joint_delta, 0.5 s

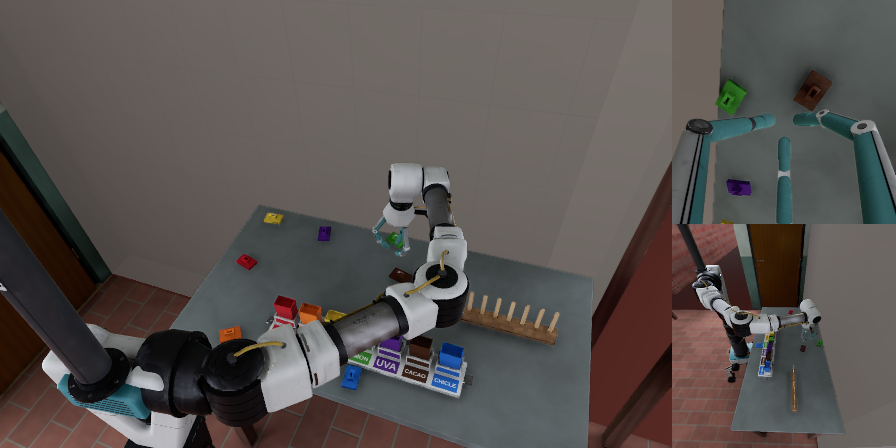R joints 85 56 -87 67 -89 77 36, 657 -377 102, 15 10 -98, -90 43 -9, 25, tips 0 -19 199, 17 10 199, -16 10 199. Torso joints 385. Base. Camera -283 -494 1131, 68 21 -70, 21 -97 -8

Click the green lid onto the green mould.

R492376494331455450690501t500500500i500500500m500500500 B500500500
